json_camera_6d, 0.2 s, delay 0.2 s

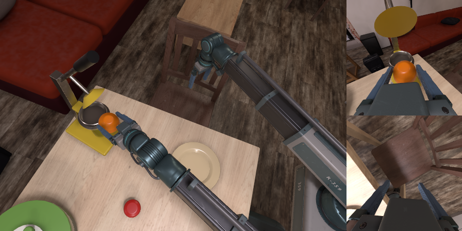R 117 -160 1007, -12 46 88, 80 -47 36, 80. L -217 20 727, -67 -35 65, 70 -58 41, 66. Camera 1648, 12 -47 -88
{"right": {"position": [0.117, -0.160, 1.007], "rotation": [-0.581, -0.751, 0.314, 0.805, -0.471, 0.361], "gripper": 0.080}, "left": {"position": [-0.217, 0.020, 0.727], "rotation": [-0.238, -0.733, -0.637, 0.699, -0.585, 0.412], "gripper": 0.066}}

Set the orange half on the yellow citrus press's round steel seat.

{"right": {"position": [0.117, -0.160, 1.007], "rotation": [-0.581, -0.751, 0.315, 0.805, -0.471, 0.361], "gripper": 0.080}, "left": {"position": [-0.275, -0.013, 0.735], "rotation": [-0.244, -0.718, -0.652, 0.670, -0.611, 0.422], "gripper": 0.064}}
